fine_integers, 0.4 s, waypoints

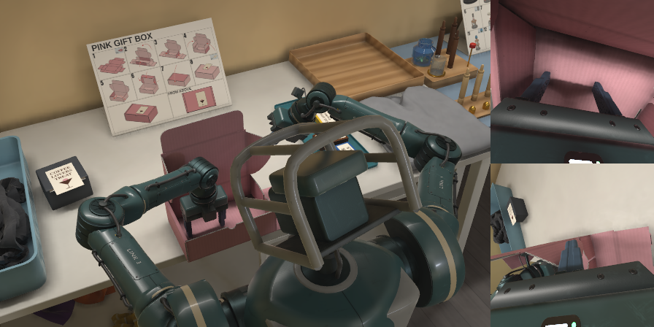R 586 -148 949, 38 52 -76, 3 -83 -56, 0. L 519 63 796, 14 0 -99, 3 -100 0, 79. Base. Camera -465 311 1823, 73 -27 -63, -38 -92 -4
58640,-14845,94934,-25026,1170,-5054,0,51874,6273,79586,-31311,-395,-2249,7945,0,0,0

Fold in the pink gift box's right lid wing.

54948,-10106,94570,-25040,1182,-5015,31,51970,6317,77884,-31301,-415,-2256,7993,-9,-5,-3
